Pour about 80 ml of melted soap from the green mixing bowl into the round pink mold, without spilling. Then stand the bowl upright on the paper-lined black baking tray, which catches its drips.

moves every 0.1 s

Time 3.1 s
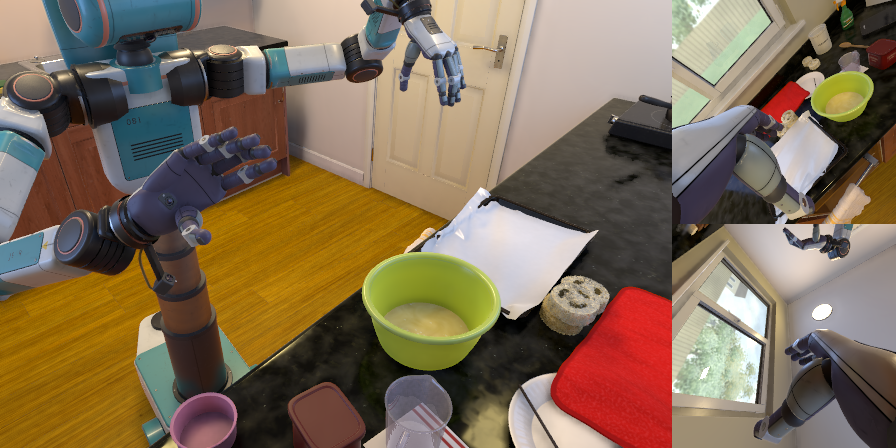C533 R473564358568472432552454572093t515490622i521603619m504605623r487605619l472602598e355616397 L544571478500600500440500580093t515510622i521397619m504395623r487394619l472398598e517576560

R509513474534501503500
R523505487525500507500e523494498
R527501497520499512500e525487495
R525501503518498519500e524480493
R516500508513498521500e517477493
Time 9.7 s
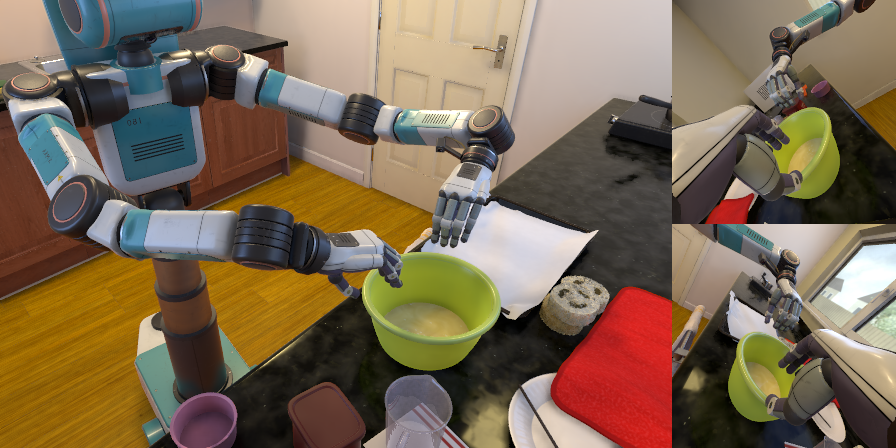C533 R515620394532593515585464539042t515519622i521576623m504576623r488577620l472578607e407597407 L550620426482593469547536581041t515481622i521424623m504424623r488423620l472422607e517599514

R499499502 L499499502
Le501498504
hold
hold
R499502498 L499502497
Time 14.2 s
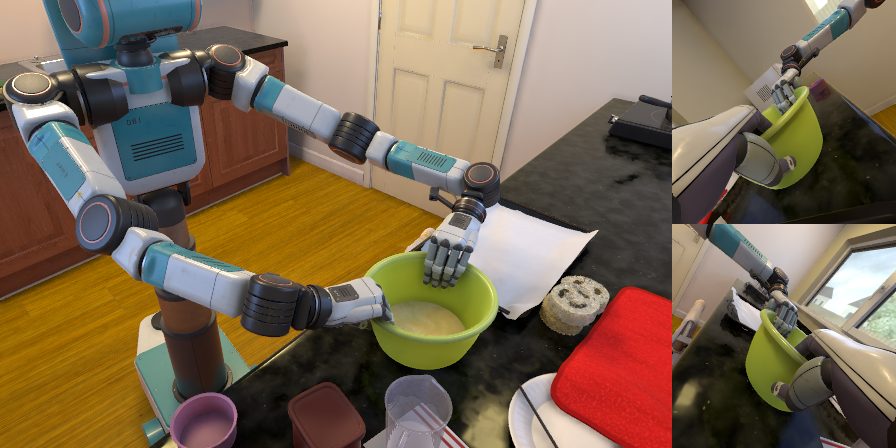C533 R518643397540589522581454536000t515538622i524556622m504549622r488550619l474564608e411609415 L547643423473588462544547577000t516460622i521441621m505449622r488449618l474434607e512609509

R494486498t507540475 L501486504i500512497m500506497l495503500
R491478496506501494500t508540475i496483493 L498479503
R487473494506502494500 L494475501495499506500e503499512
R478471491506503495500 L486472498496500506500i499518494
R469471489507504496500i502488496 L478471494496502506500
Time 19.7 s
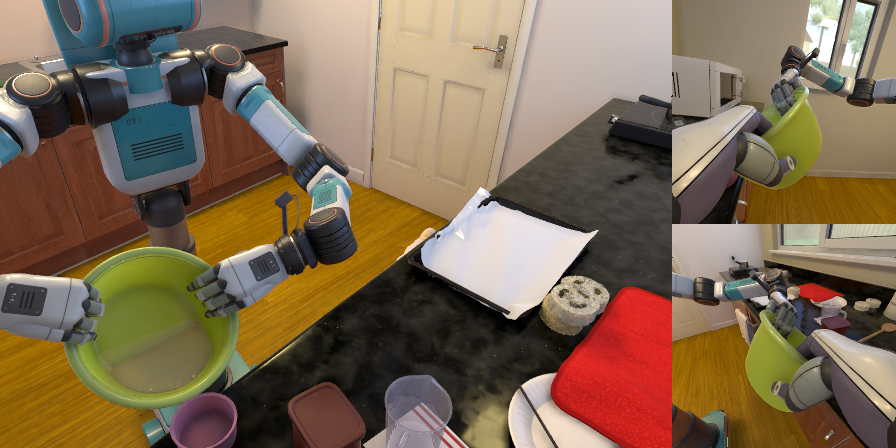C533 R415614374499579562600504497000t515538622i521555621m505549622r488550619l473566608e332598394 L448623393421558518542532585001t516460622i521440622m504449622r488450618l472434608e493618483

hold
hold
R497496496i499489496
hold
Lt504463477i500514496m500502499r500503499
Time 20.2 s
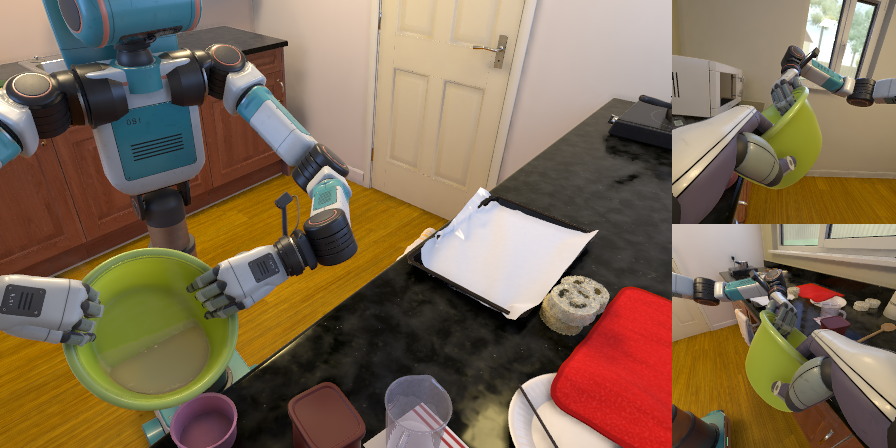C533 R414614373499579562600504497000t515538622i520555621m505549622r488550619l472566608e332598394 L448623393421558518543532585001t516460622i521439622m504449622r488450618l472434608e493617483

hold
hold
hold
hold
hold
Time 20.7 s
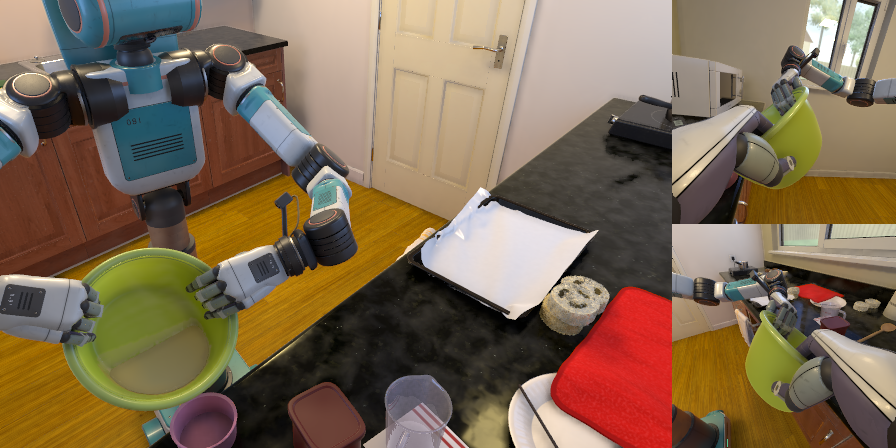C533 R414614373499579562600503497000t515538622i520555621m505549622r488550619l472566608e332598394 L448623393421558518543532585001t516460622i521439622m504448622r488450618l472434608e493617483

hold
Lr501504498
hold
hold
hold
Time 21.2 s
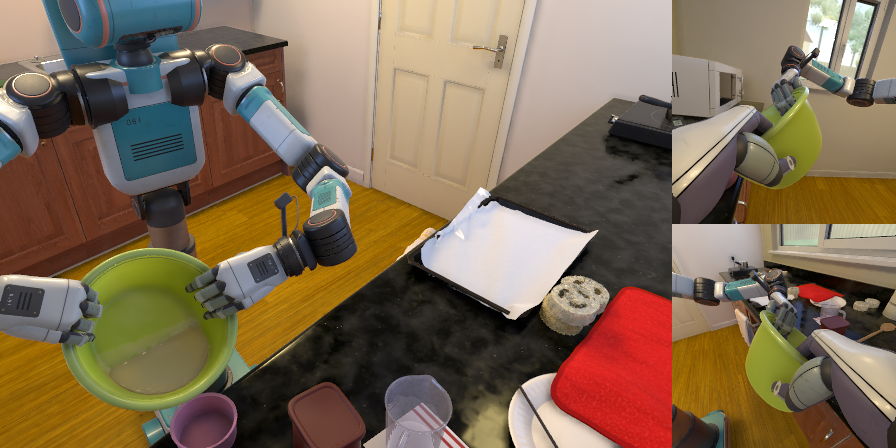C533 R414614373499579562600503497000t515538622i520555621m505549622r488550619l472566608e332598395 L448622393421558518543532585001t516460622i521439622m504448622r488450618l472434608e493618483

hold
hold
hold
hold
hold
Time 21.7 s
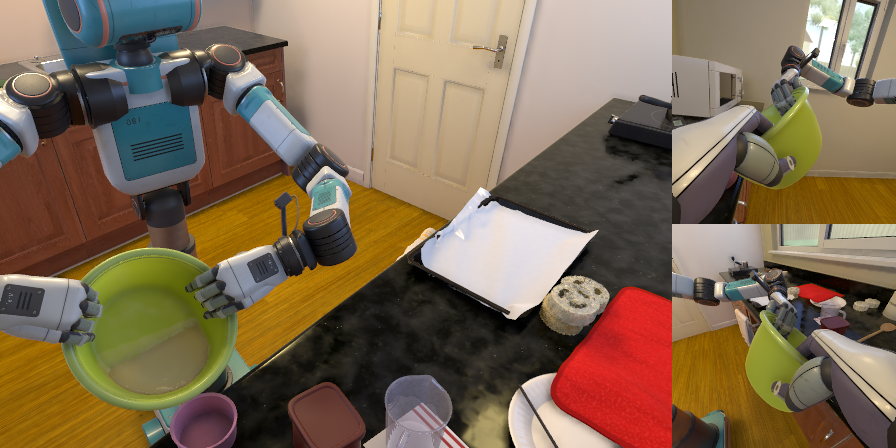C533 R414614373499579562600503497000t515538622i520555621m505549622r488550619l472566608e332598394 L448623393421558518543532585001t516460622i521439622m504448622r488450618l472434608e493617483

hold
hold
R498497497
hold
hold
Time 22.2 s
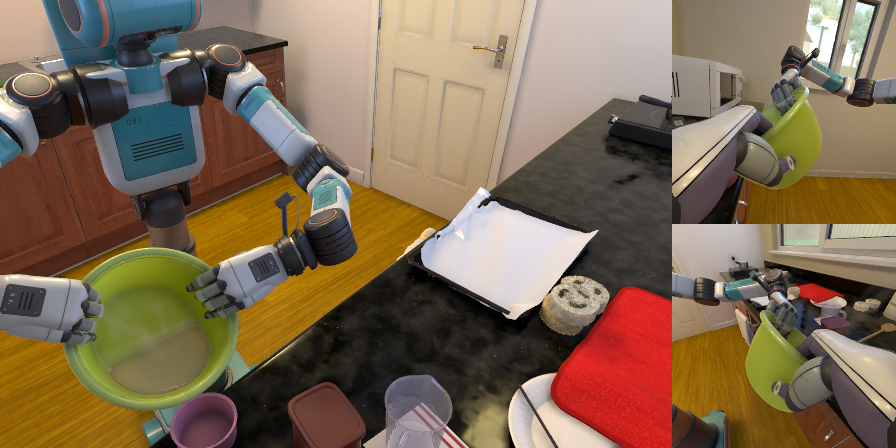C533 R414614374499579562600503497000t515538622i520555621m505549622r488550619l472566608e332598394 L448623393421558518543532585001t516460622i521439622m504448622r488450618l472434608e493618483

hold
hold
hold
hold
hold
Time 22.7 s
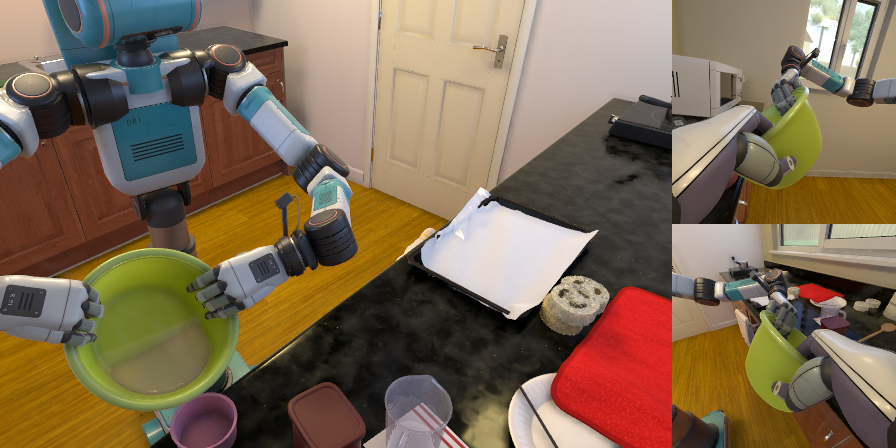C533 R415614373499579562600503497000t515538622i520555621m505549622r488550619l472566608e332598394 L449623393421558518543532585001t516460622i521439622m504448622r488450618l472434608e493618483

Ri501490497r501495498l493497500
R497496497
hold
R497497495
hold
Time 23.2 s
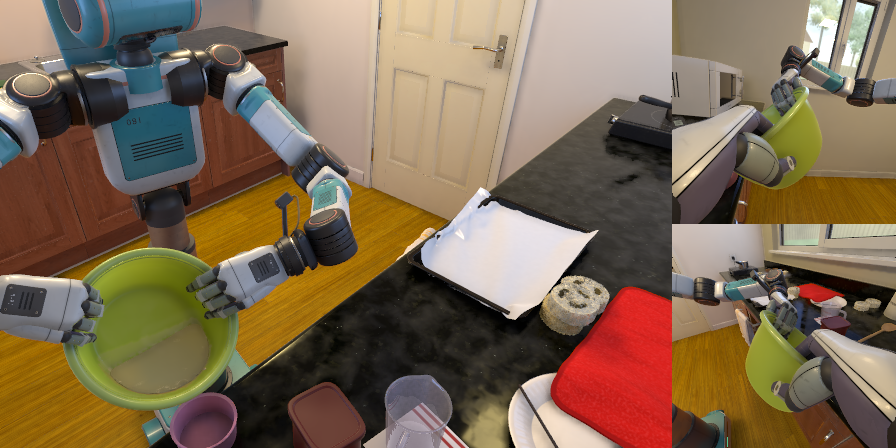C533 R414614374499579562600504497000t516538622i522558622m505549622r488549619l471566608e332598394 L448623393421558518543532585001t516460622i521439622m504448622r488450618l472434608e493617483

hold
Rm499495497l495497500
hold
hold
Ri499487496m500498499l496495500
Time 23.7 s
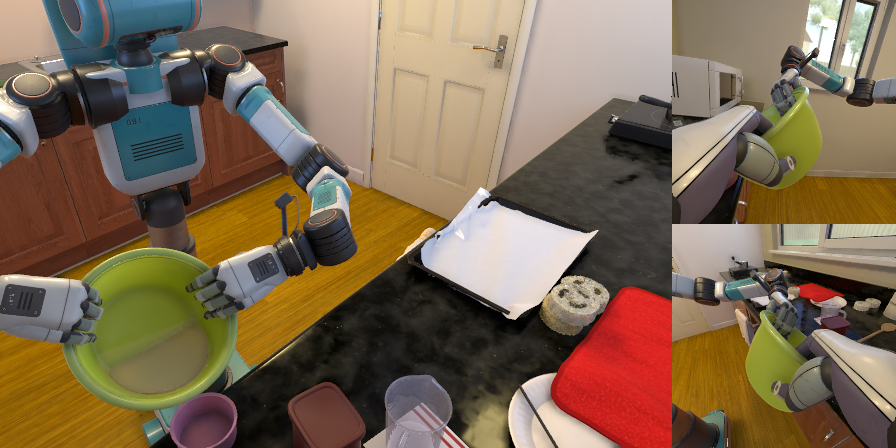C533 R414614373499579562600504497000t516538622i522557622m503549622r488549619l472567608e332598394 L448623393421558518543532585001t516460622i521439622m504448622r488450618l472434608e493617483

hold
Lt504464478m500501500
Rt509541473i498485495l496494499
hold
hold
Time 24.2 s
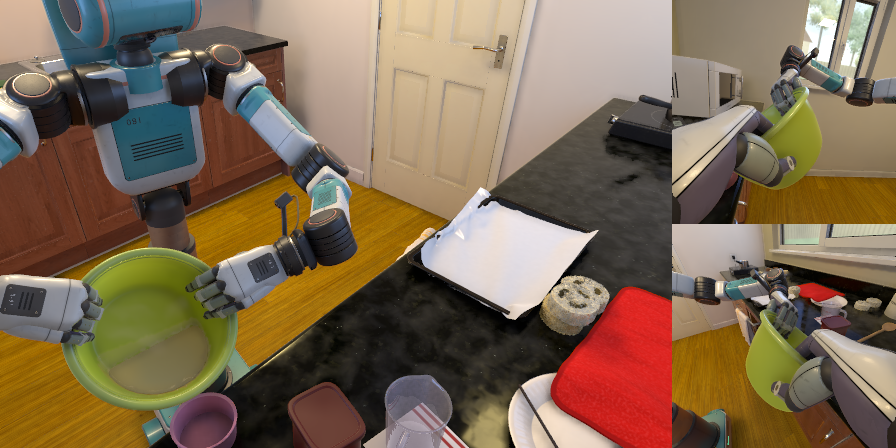C533 R414614374498579562600504497000t516538622i522558622m503549622r488549619l473564608e332598394 L448622393421558518543532584001t516460622i521439622m504448623r488450618l472434608e493617483

Rm501498499l495498500
hold
R498496497
hold
hold
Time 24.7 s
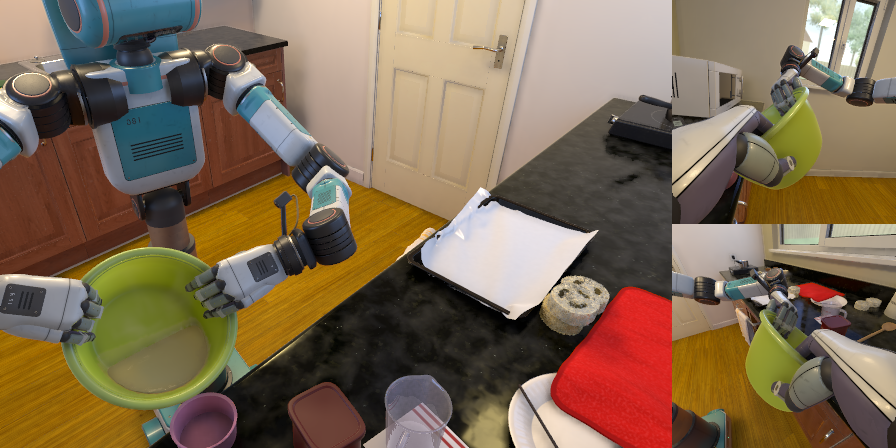C533 R414614374498579562600504497000t516538622i522557622m504550622r488549619l472566608e332598394 L448622393421558518543532585001t516460622i521439622m504448623r488450618l472434608e493617483

hold
hold
hold
hold
hold
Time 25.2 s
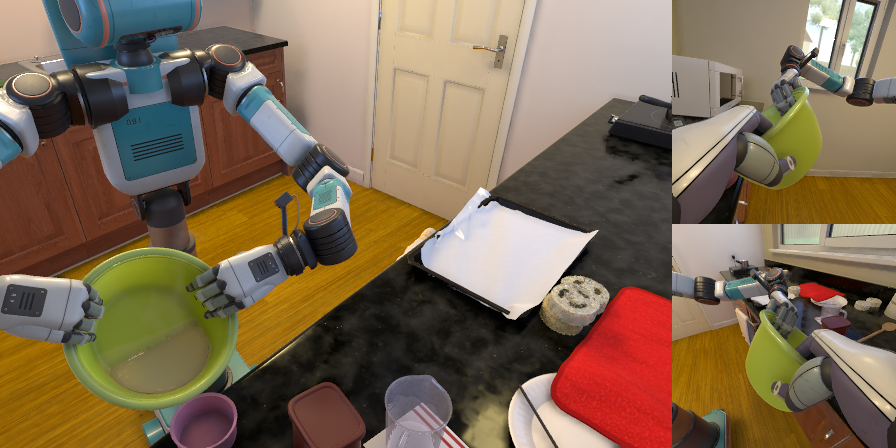C533 R414614374498579562600504497000t516538622i522557622m504550622r488549619l472566608e332598394 L448622393421558518543532585001t516460622i521439622m504448623r488450618l472434608e493617483

R497496496
hold
hold
hold
hold
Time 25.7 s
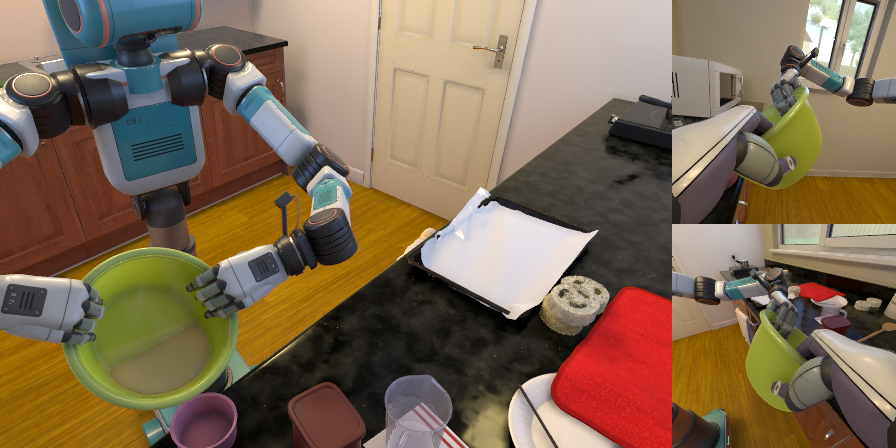C533 R414614374498579561600504497000t516538622i522557622m504550622r488549619l472566608e332598394 L448622393421558518543532585001t516460622i521439622m504448623r488450618l472434608e493617483

hold
hold
hold
hold
hold
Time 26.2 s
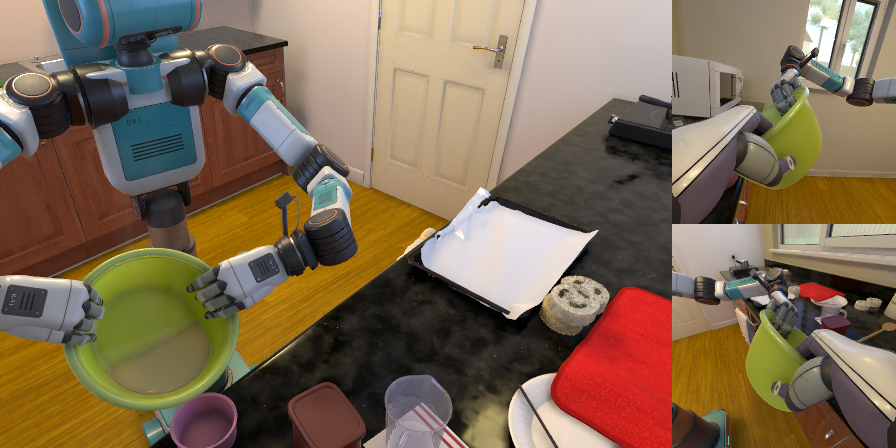C533 R415614373498579562600504498000t516538622i522557622m504550622r488549619l472566608e333598394 L449623393421558518543532585001t516460622i521439622m504448623r488450618l472434608e493617483

R497496496
hold
Rt510541473l496496500
R497496495
hold
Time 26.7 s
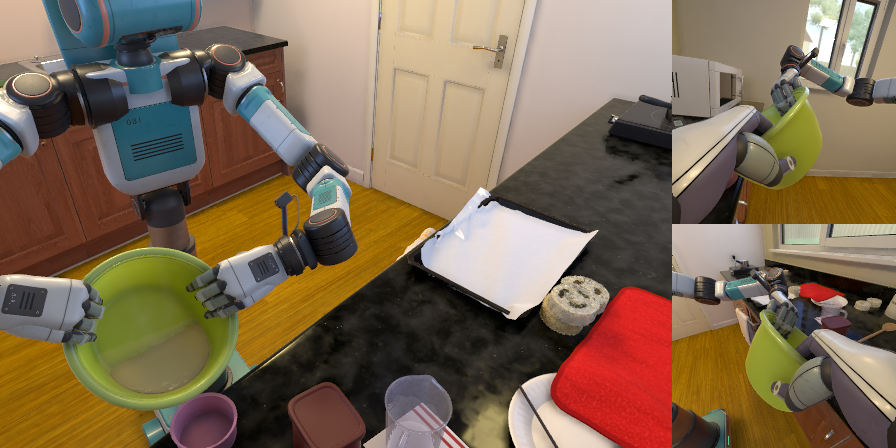C533 R414614374498579561600504498000t516538622i522557622m504550622r488549619l472566608e333598394 L448622393421558518543532585001t516460622i521439622m504448623r488450618l472434608e493617483

Rl496494499
hold
hold
Rl495498500
hold
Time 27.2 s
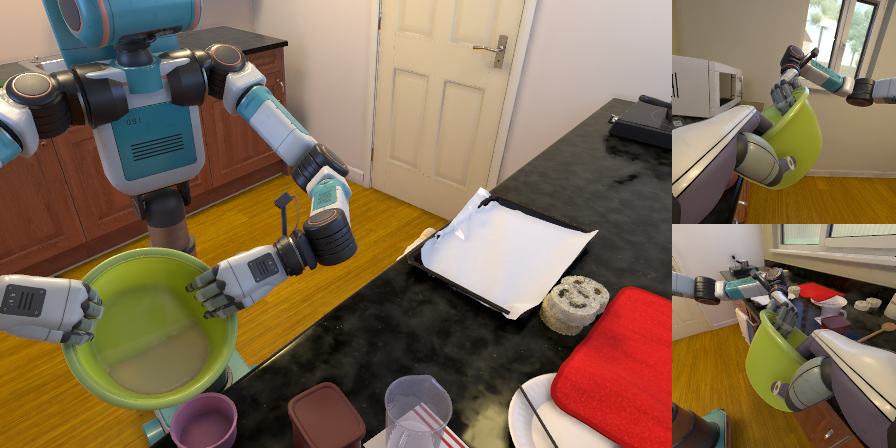C533 R414614373498579561600504497000t516538622i522557622m504550622r488549619l473564608e332598394 L448622393421558518543532584001t516460622i521439622m504448623r488450618l472434608e493617483

hold
hold
hold
hold
hold
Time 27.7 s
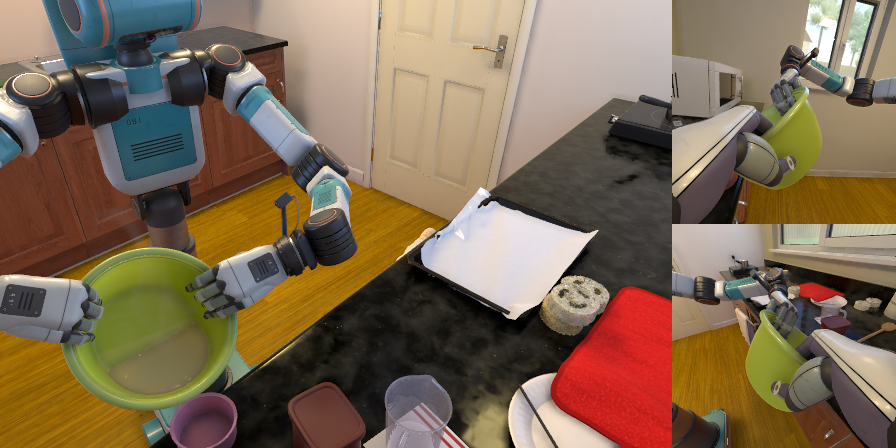C533 R414614373498579561600504497000t516538622i522557622m504550622r488549619l473565608e332598394 L448622393421558518543532584001t516460622i521439622m504448623r488450618l472434608e493617483

hold
R499496496502507496500 L506500501
R500496495503507497500 L506500500499494505500
R499495494504507497500 L506500499500494506500
R500495492504507497500 L507500498501494506500
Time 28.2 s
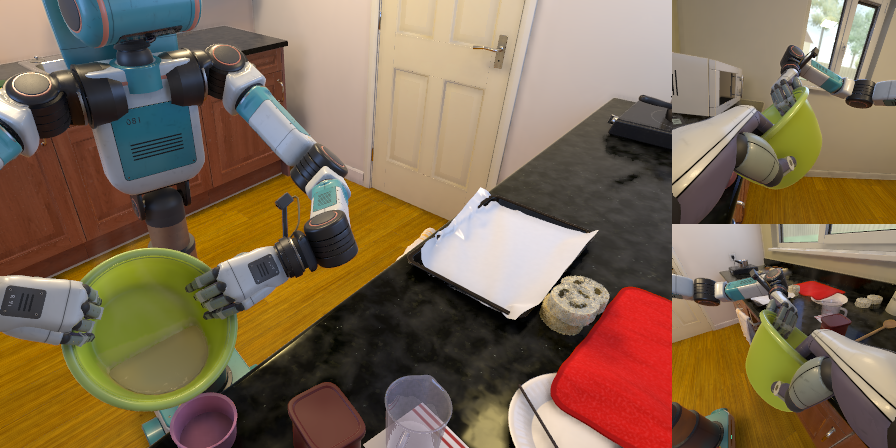C533 R414614373497577563600506497000t516538622i522557622m504550622r488549619l473565608e334598394 L448622392420556520543531585001t516460622i521439622m504448623r488450618l472434608e492617482

R503495490504507499500 L508500496501494507500t503464479i499513496l497504500
R504494489505507499500 L509500496502493508500
R503495489505507499500 L508500496502493508500
R502495489505507500500 L508501495502494507500i500510497m500502499l498506499
R502495488505507500500 L508501495502494507500
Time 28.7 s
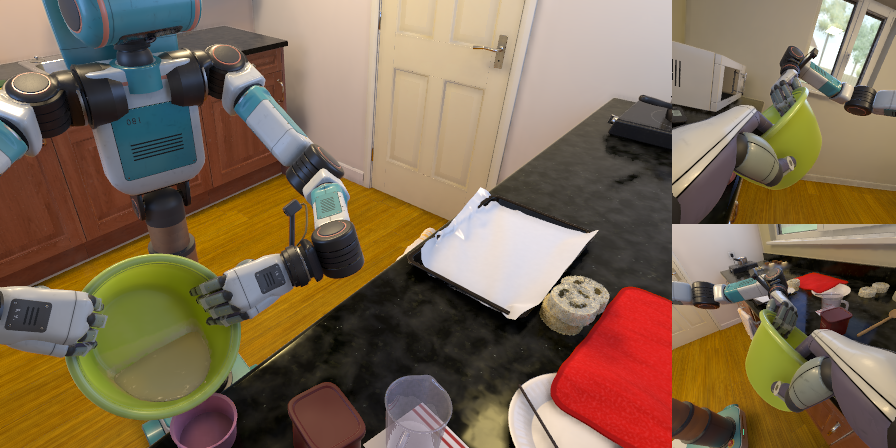C533 R417613369491572569599514499000t516538622i522557622m504550622r488549619l473565608e342597392 L450622390416549523540528587000t515460622i520441622m504448623r488450618l472435608e490616479

R502495489504507499500 L508501495503493507500
R501495490504508499500 L507502495503493506500
R501495490503508499500 L506502496502494506500
R501495491503507499500 L507502497502494506500
R501495492503507499500 L507501498
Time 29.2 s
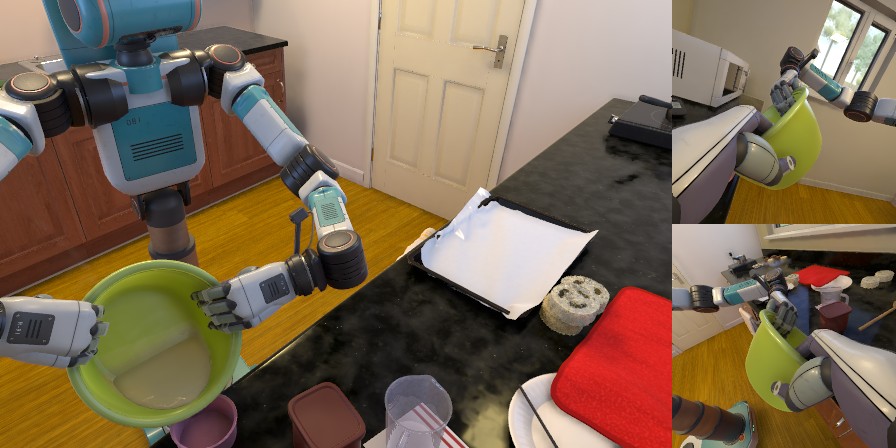C533 R419612366487567573598519500000t516538622i522557622m504550622r488549619l472565608e349595390 L451622387413542525538525589000t515460622i520440622m504448623r488450618l472436607e488614475

R501494493 L507500499501493504500
R500495494501508497500 L506500499501493504500
R499495494501508498500 L506501499501494504500
R500495494 L506501499
R500496494501508497500 L506501499
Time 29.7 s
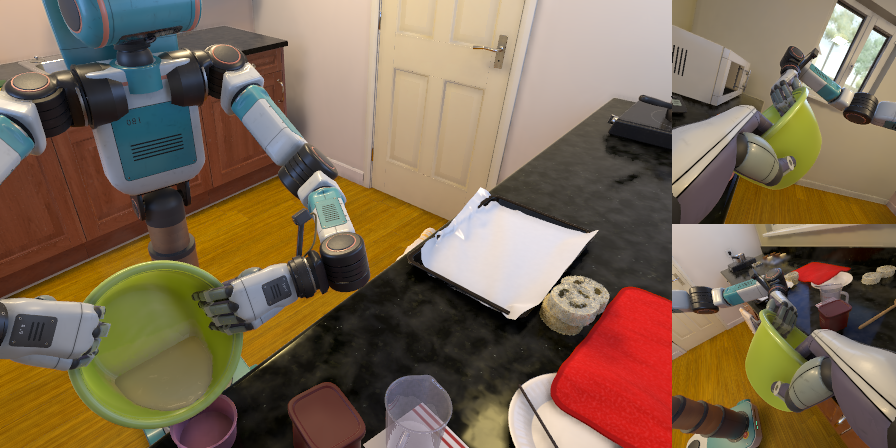C533 R420611366486565574598522500000t516538622i522557622m504550622r488549619l473565608e353593390 L452621387412540526538524589000t515460622i520440622m504448623r488450618l472436607e487614474

L505501499501493503500
R499496494501508497500 L505501499
hold
R499495495501507497500 L505500500500494503500
Lr501505497l497503500
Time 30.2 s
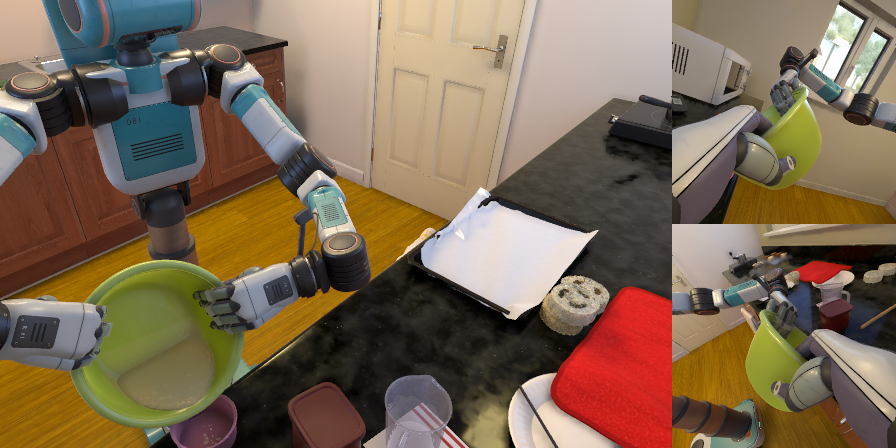C533 R420611365485564575597523501000t516538622i522557622m504550622r488549619l472565608e355593390 L452621387412538527537523590000t515460622i520440622m504448623r488450618l472436607e486613474

R499496494501508497500 L505502499501494503500
L505502499
R499496494500508497500 L505501499
R499496494500508498500 L505501499500493503500
Rt510541472m500499500l496496500
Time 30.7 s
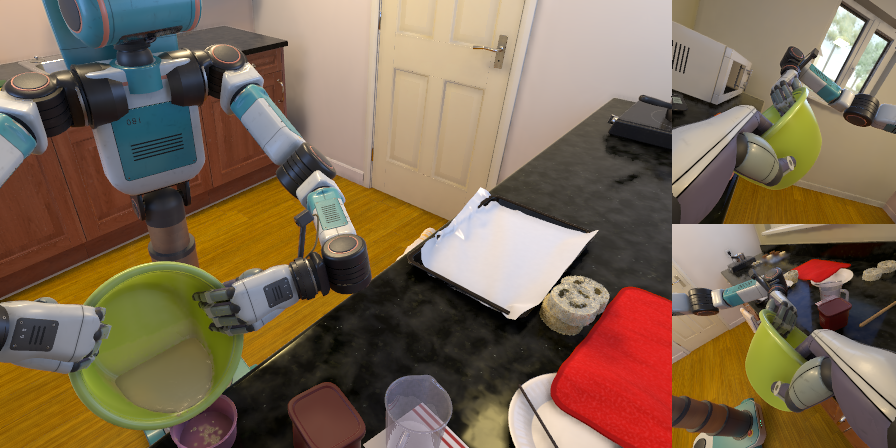C533 R420610365484563576597524500000t516538622i522557622m504550622r488549619l473565608e356592389 L452621386411537527537523590001t515460622i520440622m504448623r489450617l472435607e486613473

R500496495501508497500 L506501500501494503500t503465478r500504498
R500495495
R500496494 L506501500501493503500
R500496494501508498500 L506501500
hold
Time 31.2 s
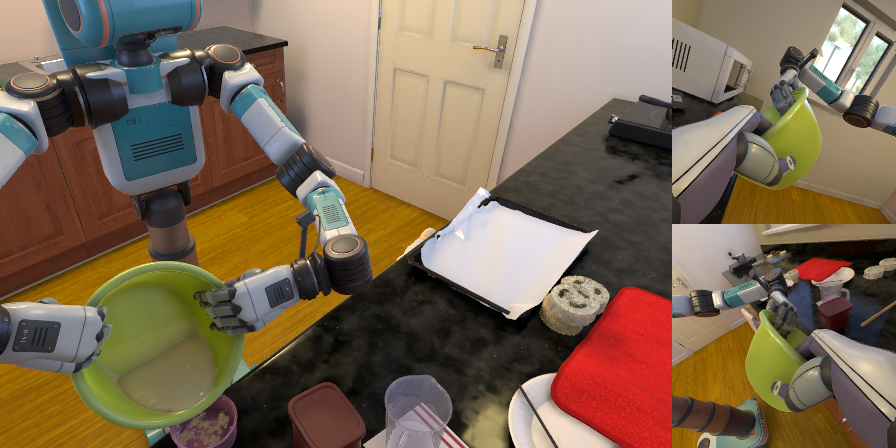C533 R421610365483562577597525501000t516538622i522557622m504550623r488549619l472566608e358591389 L453620386411536528537522590000t515460622i520440622m504448623r488450617l472435607e486612473

R499496494 L506501499
R499496494 L506501499501493503500
R499496494500508498500
R499496494
R501497494501508498500 L507502499501494503500
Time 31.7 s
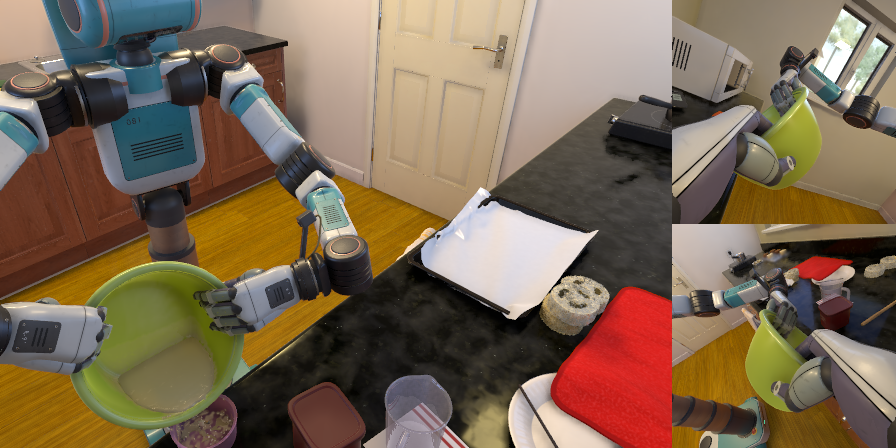C533 R421610364483561577597526501000t516538622i522557622m504550623r488549619l472566608e359591389 L453620386410535528536521591000t515460622i520440622m504448623r488450617l472435607e485612472

R500496493 L507502498
hold
R499496494 L505501499500493502500
R499496494500508498500 L506502500501493503500
L506502499
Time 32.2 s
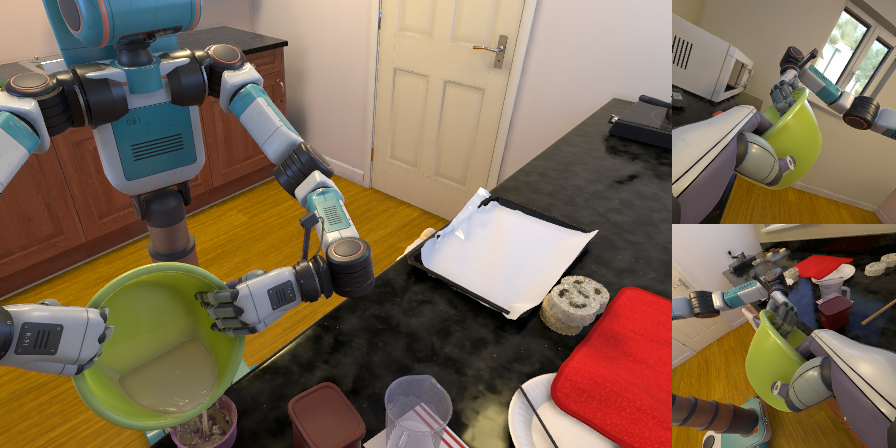C533 R422609364482560578596527502000t516538622i522557622m504550623r488549619l472566608e361590389 L453620385410533528536521591000t515459622i520440622m504448623r488450617l472435607e485611471

R498497494l497495499 L505502499
R499496493501508497500 L505501499501493502500
R500496493501508498500 Lt503465478i501510498m501503498l498504500
Rm500498499l495499500 L507502499501494503500
L506502499501494503500
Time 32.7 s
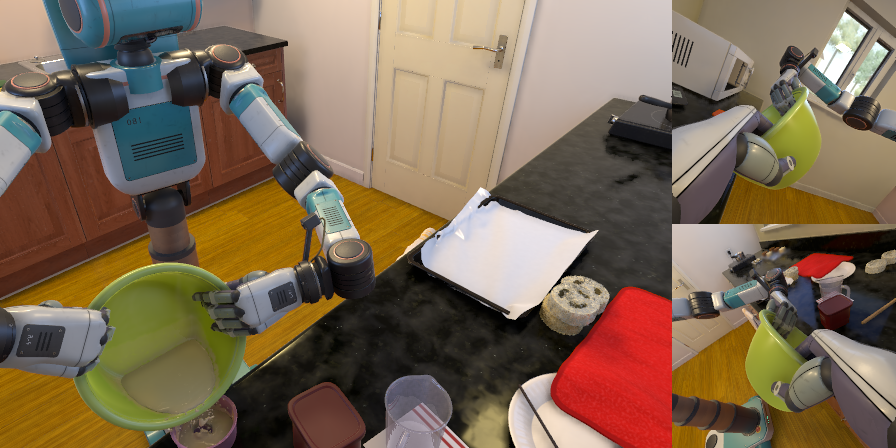C533 R422609363481559579596528502000t516538622i522557622m504550623r488549619l473565607e363589389 L454620385410531529536520591003t515460622i522435623m504448622r488450617l472435608e484611470

R498496493 Li499517495m500502499l498503500
R499496494501508498500 L506502499
R499496495 L507502500500493503500
R499496494 L506502499501493503500i499509497l498504500
hold
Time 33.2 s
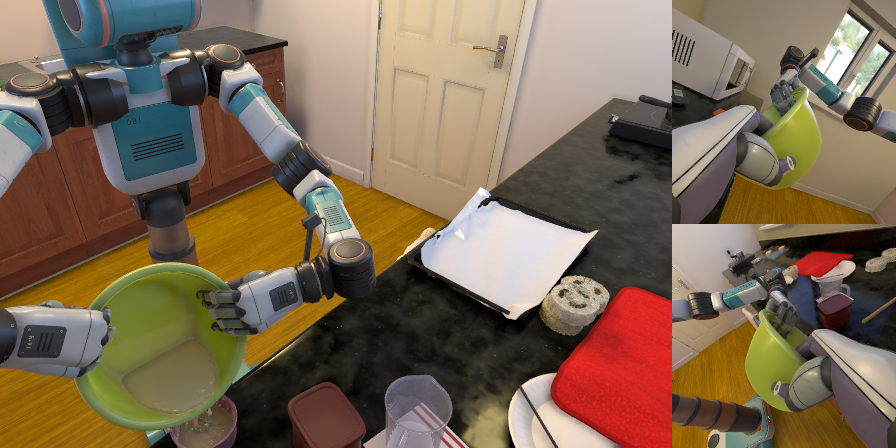C533 R423609363481558579596529502000t515538622i522557622m504550622r488549619l473566608e365588389 L454620385409530529536519591000t515460622i521441621m504448623r488450617l472433608e484610470

R499497493501508498500 L506502498i500507498
R499496493 L506502498501494503500
Ll499507499
R499496494 L505503499501493502500
R500496494500508498500 L506502499502493502500
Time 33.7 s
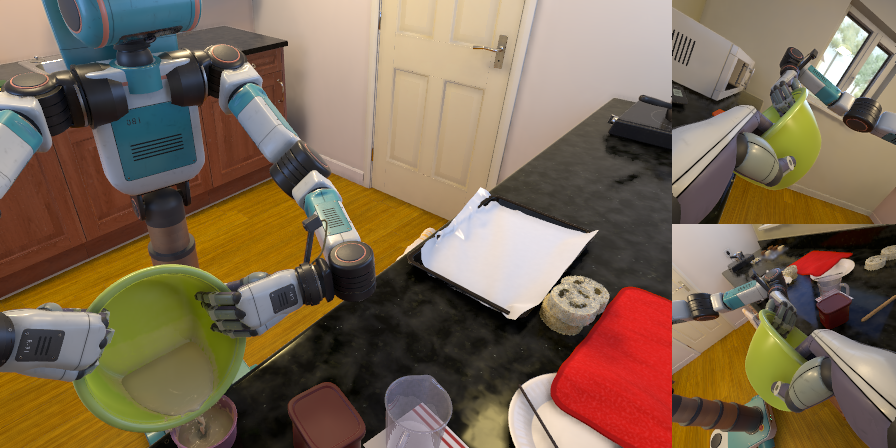C533 R423608362480557580595530502000t515538622i522557622m504550622r488549619l473566608e366587389 L454619384409529529535519592001t515459622i522440622m504448623r488450617l473435607e483610469

R501496494 L507502500
R500496494500507498500 L507503499t504465478i499510498l498503500
R499496493 L506503498501493502500
R499496493500508497500
L506502499501494502500t503465479i500516496
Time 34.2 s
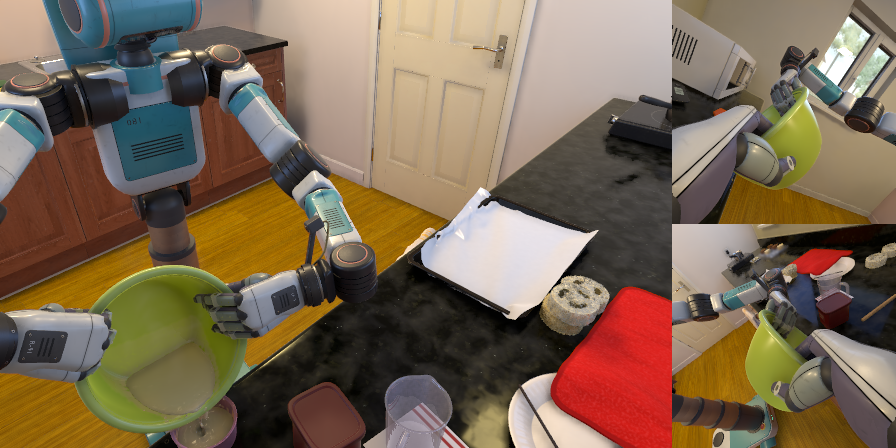C533 R423608362480556581595531502000t515538622i522557622m504550622r488549619l473566608e368586389 L454619384409528530535518592003t515460622i521436623m504448623r488450617l473434608e483609469

R498497494 Li500518495r500503498
L506502499
R500497494
Li499511497
Rr501494497l494497500 L505502500i499509497
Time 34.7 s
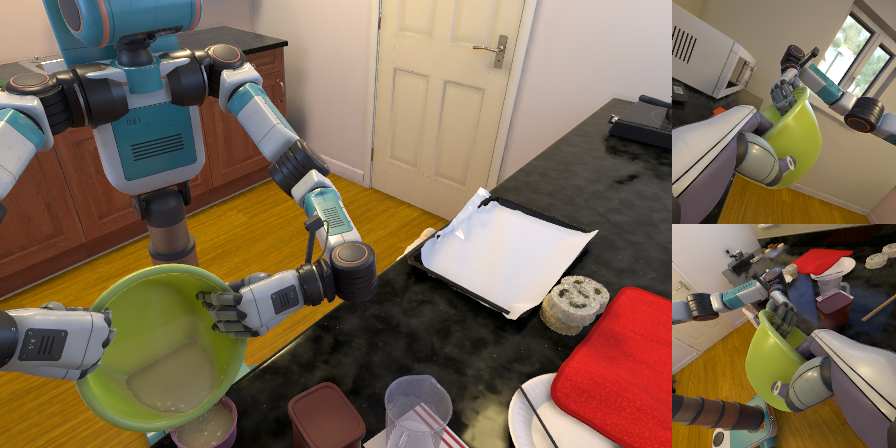C533 R423608362479556580595531502000t515538622i522557622m504550622r488549619l473566608e369586390 L454619384409528530536518592001t515460622i522440622m504448623r488450617l473435608e483609468

R497498495499508496500 L505503500499493501500
R496500497498508495500 L504504501498493500500t504464478l497504500
R494500498498508494500 L502504503497493499500
R492499499497508493500 L500504503497494498500
R491500500496508493500 L501504503496494497500
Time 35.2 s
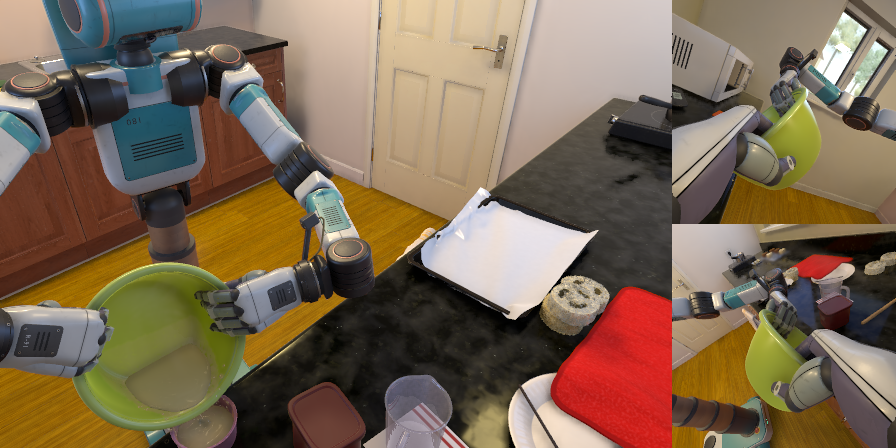C533 R422609363482559578596527502000t515538622i522557622m504550622r488549619l472566608e362590389 L453620385410532528536521591000t516459622i521440621m504448623r488450617l472434608e485611471

R492500501495508492500 L501505503496494497500
R492500501495508492500 L501505504496493498500e512514520
R492500501496508493500 L501505504497493498500e512513520
R493499501497508493500 L502504504497494498500
R495498499498508494500 L503503503
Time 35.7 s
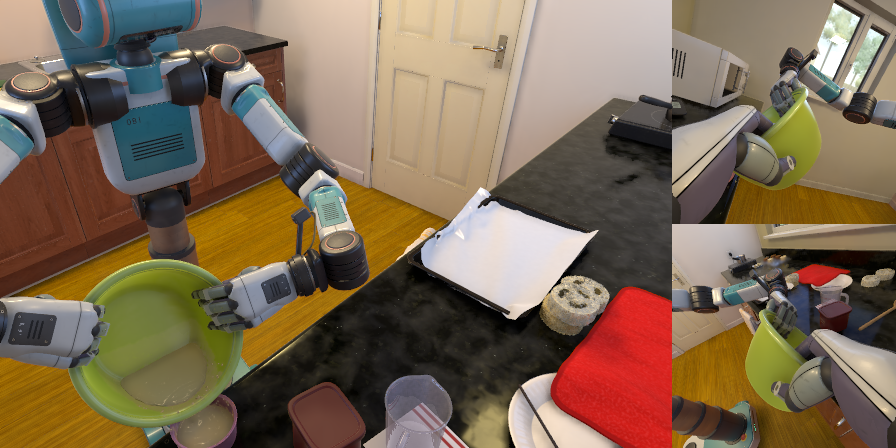C533 R419612367487567573598519499000t516538622i522557622m504550622r488549619l472566608e351594390 L451621388413542525538526589000t516460622i521440621m504448623r488450617l472434608e487614475

R496498497499507495500r500495497l496497500 L504503501499493501500
R497498495
hold
Rr501496498l497495500 L504502500
L505502500i499509498l499505499
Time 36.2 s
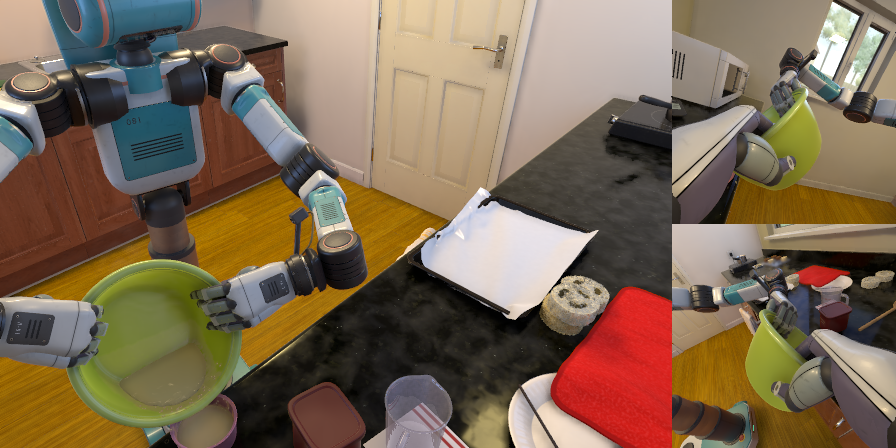C533 R418612367487567573598519500000t516538622i522557622m504550622r487549619l472566608e350595390 L451622388413542525538526589001t516460622i521440621m504448623r488450617l472434608e488614475

hold
Rl496494499
Li500513497
hold
Rl496498500 Li500515496l498503500
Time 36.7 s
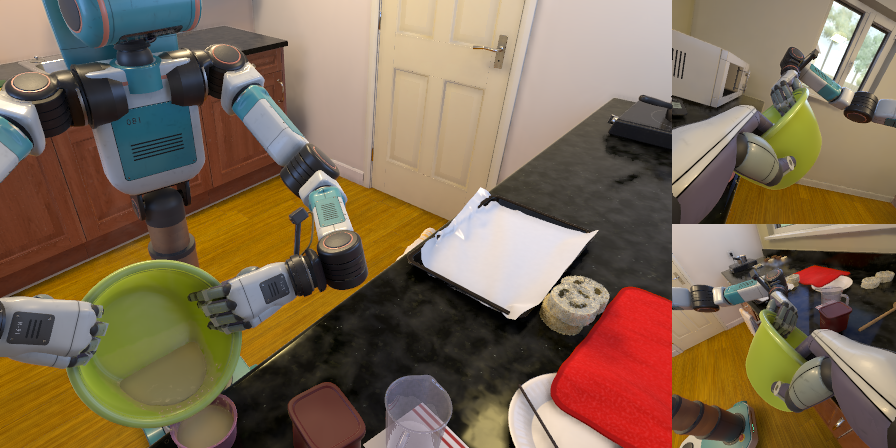C533 R418612367487568573598519500000t516538622i522557622m504550622r488549618l473563607e350595390 L451622387413542525538525589003t515460622i521436623m504448623r488450617l473435607e488614475

hold
L506501501499494502500
hold
Li499512497l497503500
hold
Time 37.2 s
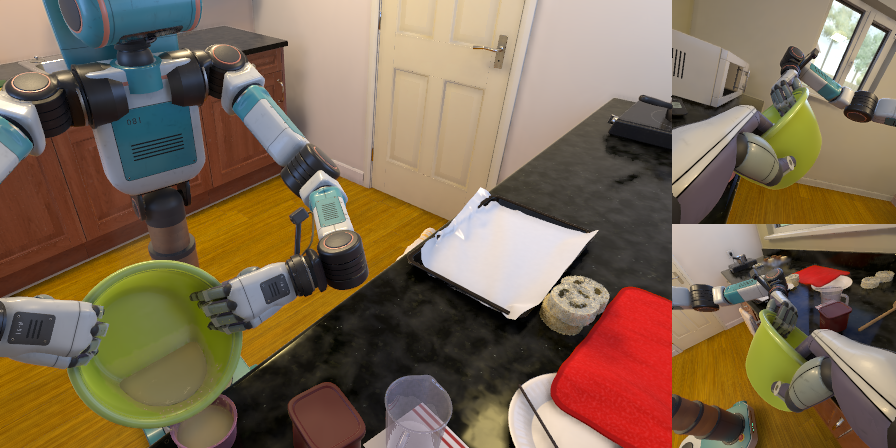C533 R418612367487568572598519499000t516538622i522557622m504550622r488549619l472565608e350595390 L451622387413543525538525589002t515460622i521438622m504448623r488450617l473435607e488614475

R497496496
L505501500i500515496
L506502500
hold
hold
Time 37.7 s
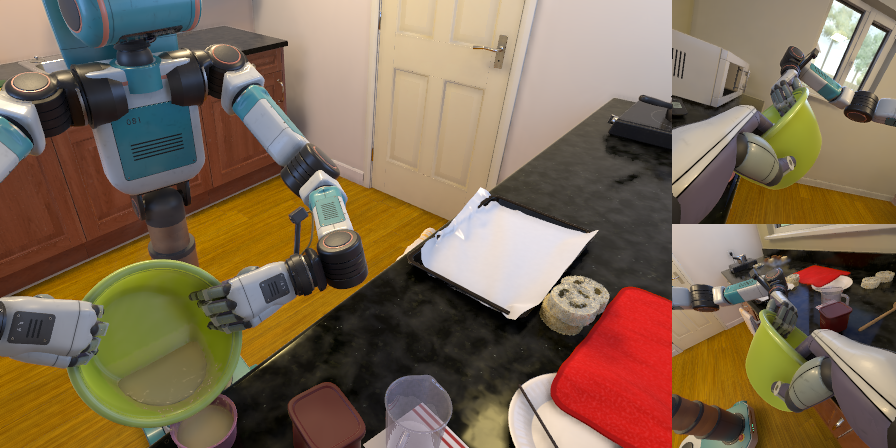C533 R418612367487568572598519500000t516538622i522557622m504550622r488549619l472566608e350595390 L451622388413543525538525589002t515460622i521438622m504448623r488450617l473435607e488614475

L505501500
hold
hold
hold
hold
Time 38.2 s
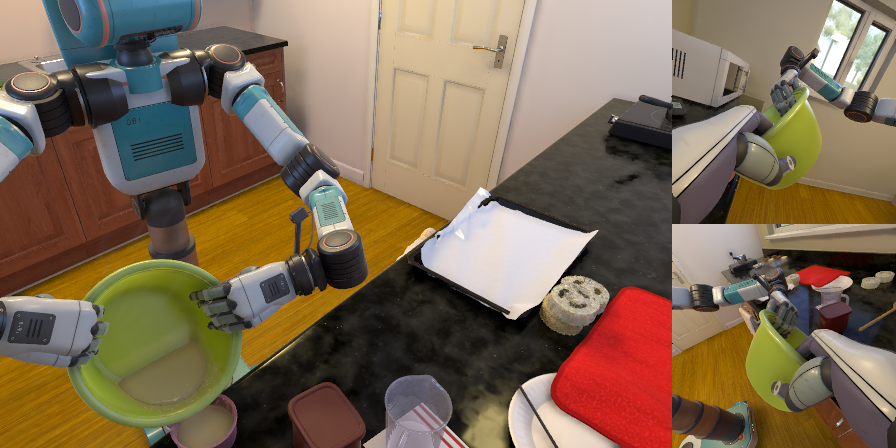C533 R419612367487568572598519500000t516538622i522557622m504550622r488549619l472565608e350595390 L451622387413543525538525589002t515460622i521438622m504448623r488450617l473435607e488614475

hold
hold
Li499513496l496504500
hold
hold
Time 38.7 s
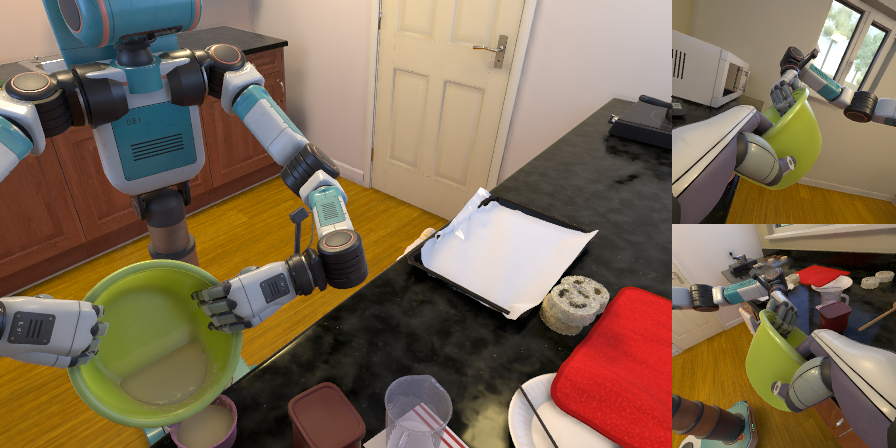C533 R419612367487568572598519500000t516538622i522557622m504550622r488549619l472566608e350595390 L451622387413543525538526589000t515460622i521441621m504448623r488450617l471435608e488614475

Li500509498
hold
R497496496500508496500
L505502500i500514496l498504500
L505502499
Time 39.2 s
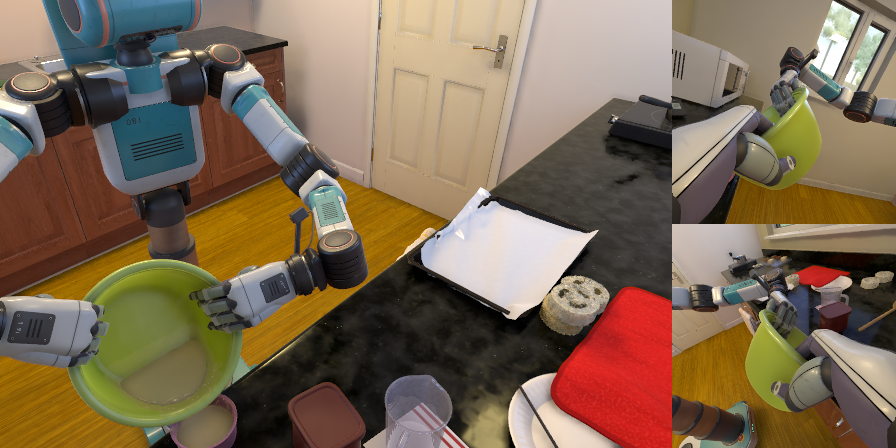C533 R419612367488568572598519499000t516538622i522557622m504550622r488549619l472566608e350595390 L451622388413543525538526589001t516460622i521439622m504448623r488450617l471434608e488614475

hold
Li499511497
hold
hold
hold
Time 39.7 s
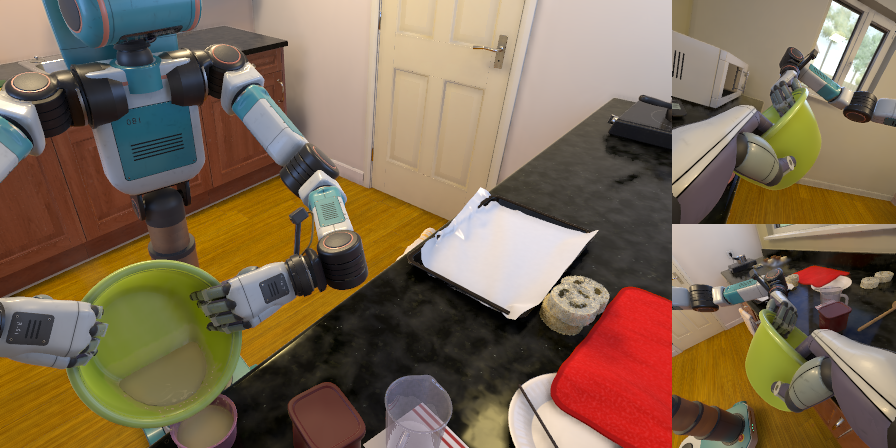C533 R418612366488568572598519499000t516538622i522557622m504550622r488549619l472566608e350595390 L451622387413543525539526589001t516460622i521439622m504448623r488450617l471434608e487614475

hold
hold
Rm501497498r501497499l496496500 Ll499505500
hold
hold
